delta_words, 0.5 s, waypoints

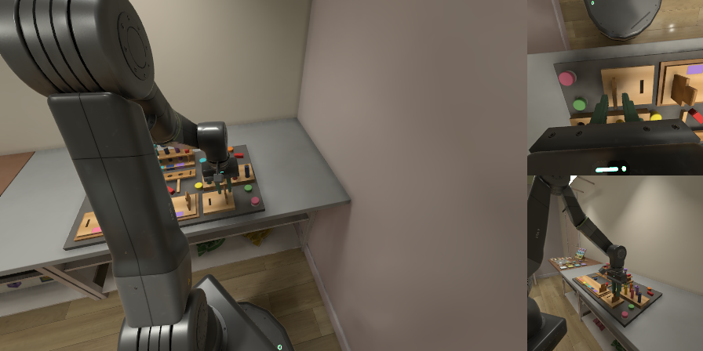R -137 569 491, 0 100 0, -97 0 -23, 24. Base. Camera 654, 0 71 70, 100 0 0

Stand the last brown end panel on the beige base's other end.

R right 1 down 11 near 1 close 24 B500500500
